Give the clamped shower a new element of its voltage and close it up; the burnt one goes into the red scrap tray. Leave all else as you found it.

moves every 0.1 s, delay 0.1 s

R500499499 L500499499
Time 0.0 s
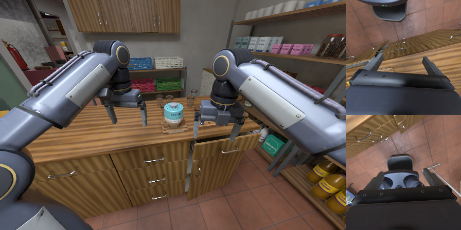C533 R537571323500600500599500487110e572540258 L461567338500600500401500513110e433541272

R500498499 L500498499
R500493499e500494500 L500493499e500494500
R500486499e500486500 L500486499e500486500
R500480498e500479500 L501480499e500479500
R501475498e500478500 L500475498e501478501
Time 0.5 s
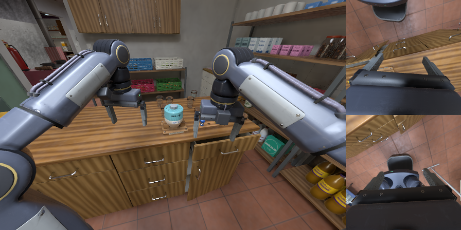C533 R536570323500600500599500487110e572540259 L461567338500600500401500513110e434541273

R501471499e499478502 L500471499e503477501
R500475499e499478502 L500474499e501478501
R500475500e499477501 L501475499e501477500
R500477499e500477500 L500477499e500477500
R500477499e500478500 L500477499e500478500
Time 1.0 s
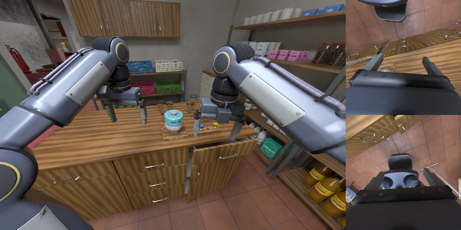C533 R537569323500600500599500487110e571541259 L461565338500600500401500513110e434542273

R500478499e500478500 L500478499e499478500
R500478499e500478500 L500478499e499478500
R500477498e500478500 L500476498e501477500
R500476498e500477500 L500476498e501477499
R501477499e500477500 L501477498e500477500
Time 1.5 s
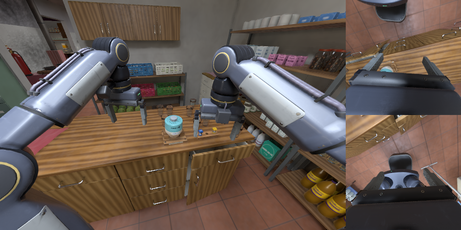C533 R536569322500600500599500487110e571540259 L461565338500600500401500514110e434541273

R501477499e500478500 L500477499e500478501
R500478499e500477500 L500477499e499478501
R500480499e501477499 L500480499e498478500
R500486499e501481498 L500487499e497481499
L500493499
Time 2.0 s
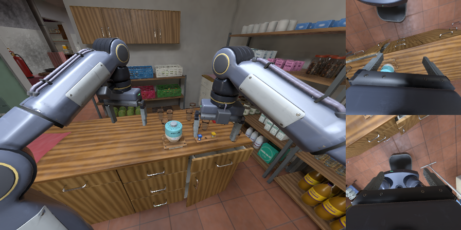C533 R537570323500600500599500487110e572540259 L461567338500600500401500514110e434541273

hold
hold
hold
hold
B502498503
B508493512
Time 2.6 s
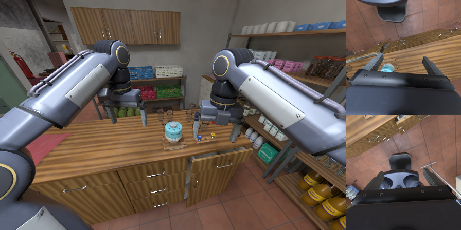C533 R537571323500600500599500487110e572540258 L461567338500600500401500513110e433541272

B518485526
B528477541
B538471553
B545465564
B551461571
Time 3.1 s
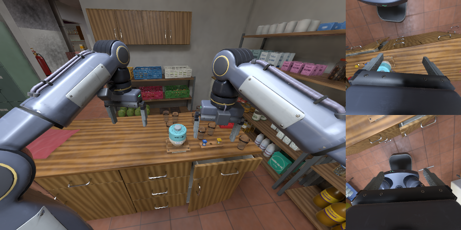C533 R537571323500600500599500487110e574540263 L461567338500600500401500514110e435541274

L501500500 B554460576
B556459578
B551461573
B549463570
B541469559
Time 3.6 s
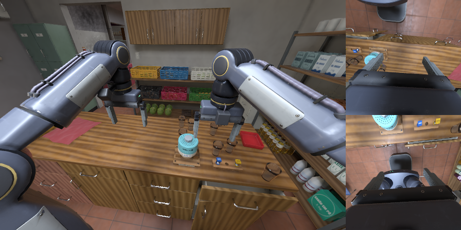C533 R536571323500600500599500487110e573540262 L461567338500600500401500513110e434541272

B535473549
B524480535
B514489520
hold
hold
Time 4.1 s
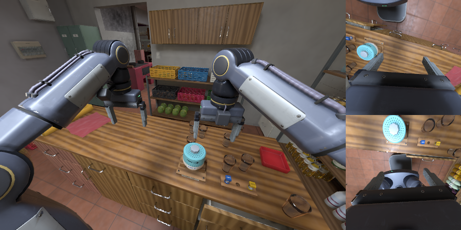C533 R536571322500600500599500487110e571540258 L461567337500600500401500513110e432541271

hold
hold
hold
R502501499 L502500499500502500500
R504502498500500500494 L503501499500505500497
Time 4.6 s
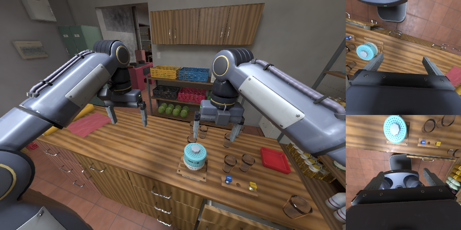C533 R537571323500600500599500487110e572540258 L461567338500600500401500514110e433541272

R510507498500501500500 L509505501500514500500
R518513500500502500484 L516510503500524500493
R528521501500503500500 L525515506500536500500
R535526501500503500489 L530518507501544500489
R540530500500504500500 L534521508501550500500
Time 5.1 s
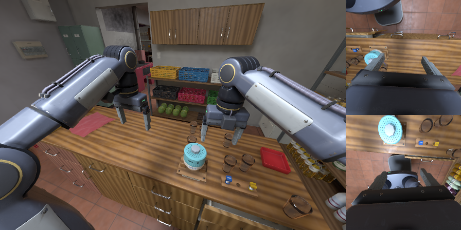C533 R545578323500600499599500484087e576540254 L469572340500600500414500551099e436542276

R542532500501504500489 L535522508500552500495
R542532501501504500500 L534522509500552500500
R542532501500504500489 L533522509500552500496
R542532501500504500500 L534522509500553499500
R542532501500504500490 L535522509500553499496
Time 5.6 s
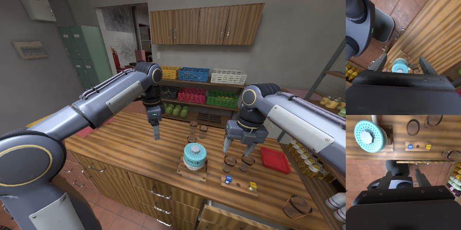C533 R566594324500600500597500477061e581541247 L486583345500600500489500599090e441543285

R541531501500504499500 L535522509501554499500
R537528501500504499496 L534522509501553500495
R529522501 L534522508501553500500
R522516500501502500500 L534522509500552500496
R512509500 L533521508500552500500
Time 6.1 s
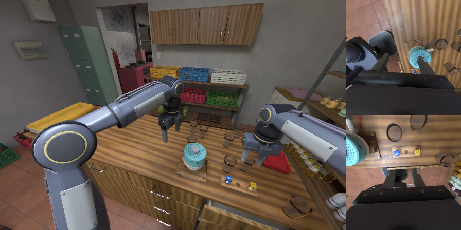C533 R585609325500600500596500471047e582542247 L504595350500600500574500567077e449548298

R506504499500501500500 L533522509500552499496
L533522509500552499500
L533522509500552499496
L534522508501552499500
L531520508501549499497
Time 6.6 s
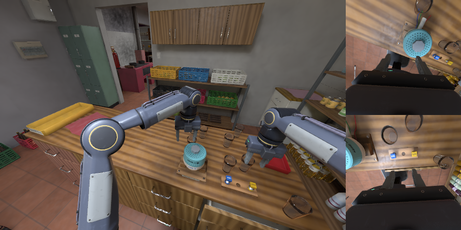C533 R588611325500600500595500470047e582542247 L522607355500600499598500481069e459557311

L526517506501541500500
L519512505500531500500
L511507502500519500500
L505503501500509499500
L501500499501503499500
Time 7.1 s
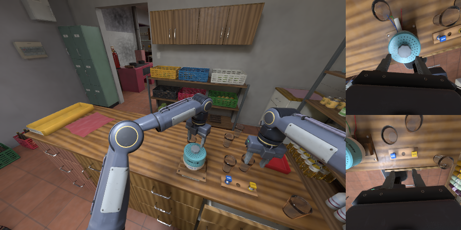C533 R587611325500600500595500470047e582542247 L532614358500600499572500431066e467563316

hold
L498499499
hold
hold
hold
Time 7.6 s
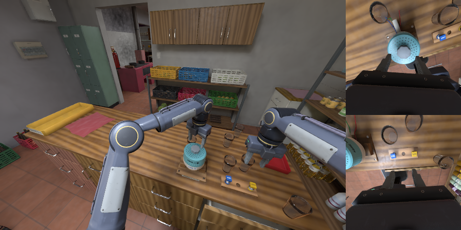C533 R588611325500600500595500470047e582542247 L532614358500600500572500430066e466563316

R498499499
R498499498 L498498498
R498499498
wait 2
L499502499
R499499499 L499505499
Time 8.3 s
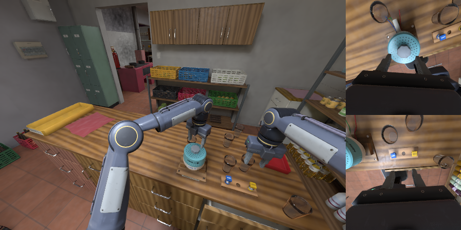C533 R587611325500600500595500470047e582542247 L532614358500600500572500430066e466563316

L499513498
L499521498
L499525498500500501500
L499524498
L499517498
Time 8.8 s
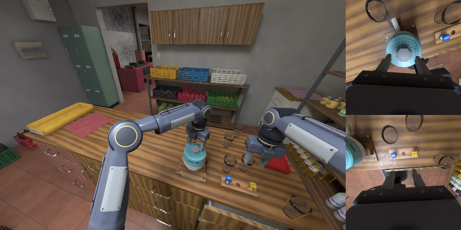C533 R587611325500600500595500470047e582542247 L532623357499600500572500430066e465564317

L499508498
L499502499
hold
hold
L499499499500500500460
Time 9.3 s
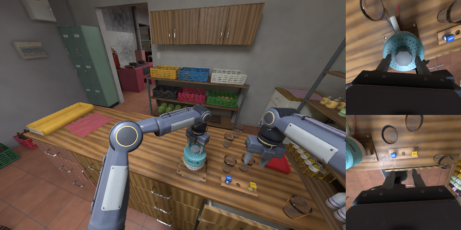C533 R587611325500600500595500470047e582542247 L532626357499600500572501430066e464565318

L499499499500500500460
L499499499500500500460
hold
L499500499500500500460
L499500499500500500460
L499500499500500500490
L499500499500500500490
L499500499500500500490
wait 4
L499500499500496500500
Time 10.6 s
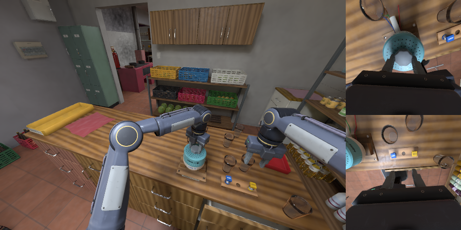C533 R587611325500600500595500470047e582542247 L532626357499600500572500430046e465565318

L499500499500490500500
L499500499500474500500
L499499499500459500500
L499499500500448500500
L498499500500445500500
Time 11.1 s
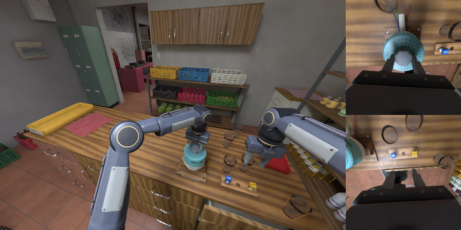C533 R587611325500600500595500470047e582542247 L532626357500600500596500473046e466563316

L498499500500444500500
L497499500501444500500
L497499500501444500500
L496499500501443500500
L496499500501443501500
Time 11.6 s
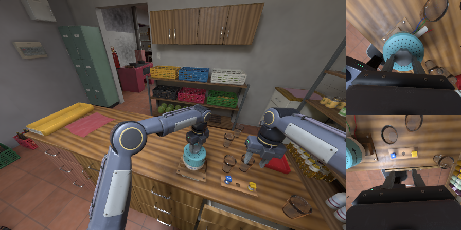C533 R587611325500600500595500470047e582542247 L533626357500600499576500565046e469559312

L495499499501442501500
L495499499500443501500
L495499499500443501500
L494499498500445501500
L494499498500443501500
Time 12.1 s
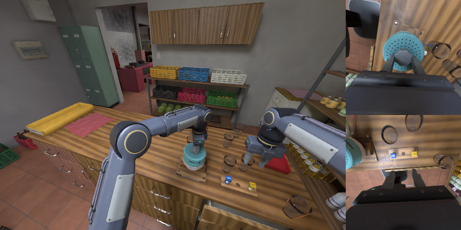C533 R587611325500600500595500470047e582542247 L533626357501600500496500600046e472557308

L494499497500443501500
L494499496500444501500
L495499496500443501500
L495499496499443501500
L495499495499443501500
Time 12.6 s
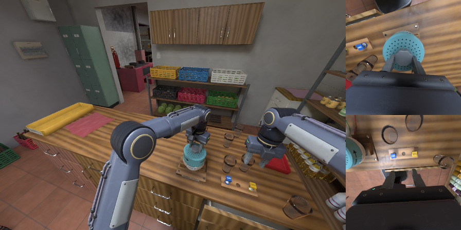C533 R587611324500600500595500470047e582542246 L533626358501600500409500542046e477555302

L496499495499444501500
L496499495499443501500
L497499495499445501500
L497499495499444501500
L498499495499444500500
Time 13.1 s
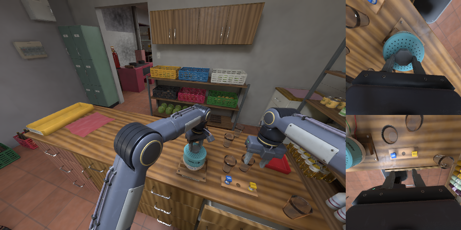C533 R587611324500600500595500470047e582542246 L532626358500600501411500455046e481554299

L498499495499445500500
L498499495499444500500
L499499496499443500500
L499499496499443500500
L499499497499443500500
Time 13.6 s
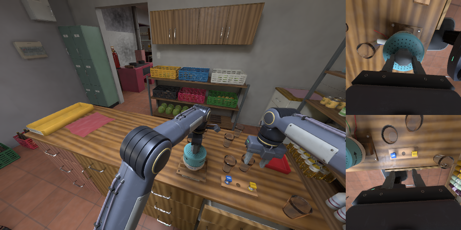C533 R587611325500600500595500470047e582542247 L532625357500600500488500401046e487553294

L499499497500445500500
L499499498500447500500
L499499498500454500520
L499499499500468500500
L499499499500482500500
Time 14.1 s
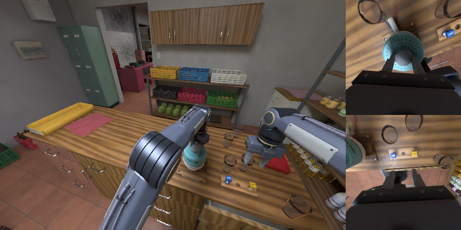C533 R587611325500600500595500470047e582542247 L532625357499600500572500431046e493554290

hold
hold
hold
hold
hold
L499499499500504500500
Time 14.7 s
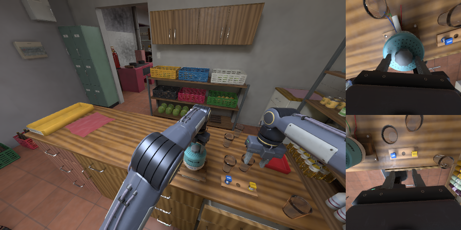C533 R587611325500600500595500470047e582542247 L532625357499600500576500435066e494555290

L499499499500510499500
L499499499500524499500
L498500499500539500500
L498500499500550500500
L499499499500554500500
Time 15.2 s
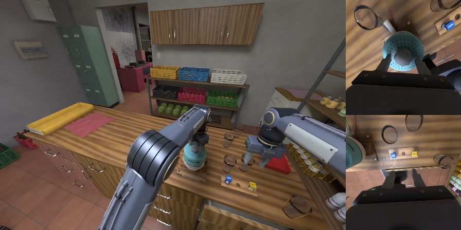C533 R587611325500600500595500470047e582542247 L532625357500600500536500407066e490554292

L499499499500556500500
L499499499500556500500
L498499499500556500500
L498500499499556500500
L499500499499555500500
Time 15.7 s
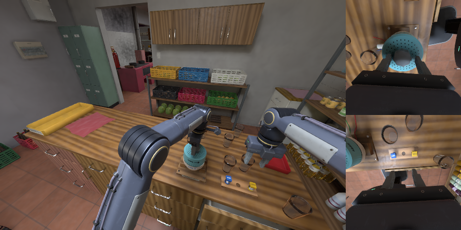C533 R587611325500600500595500470047e582542247 L532625357499600500441499420066e484553296

L499499500500555499500
L499499499500555499500
L499499499500556500500
L499500499500556500500
L499499499499556500500
